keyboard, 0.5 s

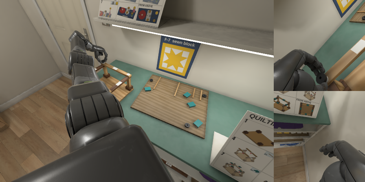R 430 414 -279, -24 97 -8, 92 26 30, 96, tips 15 -12 123, 21 106 124, 4 106 125, -13 107 122, -28 104 102. L -261 448 757, 6 100 5, -74 7 -66, 21, tips 16 -28 124, 24 -63 126, 7 -64 125, -10 -42 56, -22 -42 51. Base. Head 62 46. Camera 618, 0 72 69, 100 0 0

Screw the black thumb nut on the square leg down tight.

L> a1 r2 x15 ring 0 -2 -1
